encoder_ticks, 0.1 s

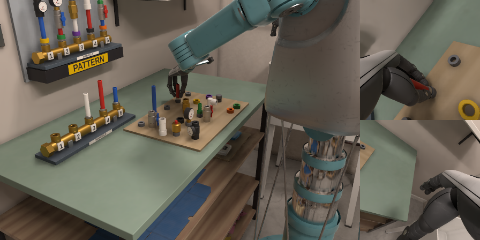R joints 17 39 3 144 39 -110 31, 378 -293 261, 0 0 -100, 100 0 0, 96, tips 15 -12 123, 21 106 124, 4 106 125. L joints 59 15 -77 66 23 -61 68, 592 90 46, 0 0 -100, -100 -9 0, 8, tips 15 -34 125, 21 -57 126, 4 -58 125. Torso joints 375. Base. Camera -410 901 529, 70 -57 -42, -64 -77 -1
2239,2488,2081,3684,2489,796,2398,96,15,-12,123,21,106,124,4,106,125,2723,2215,1169,2801,2308,1354,2824,8,15,-34,125,21,-57,126,4,-58,125,375,0,0,2048

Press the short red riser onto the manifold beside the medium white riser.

2239,2488,2081,3684,2489,796,2398,96,15,-12,123,21,106,124,4,106,125,2724,2216,1170,2803,2309,1352,2824,0,17,-49,120,21,-51,123,4,-55,124,375,0,0,2048
